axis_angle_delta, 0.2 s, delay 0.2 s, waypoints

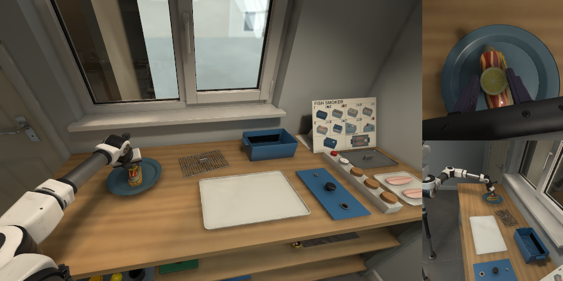R 811 402 79, 48 22 -85, 43 -90 0, 44. Base. Camera 259 4 605, 83 4 -56, 5 -100 0

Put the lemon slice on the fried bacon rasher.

position: 0.0 0.0 -0.4; rotation: 0.96 -0.05 0.29 0.1; gripper: 5.8
base: 0.0 0.0 0.0
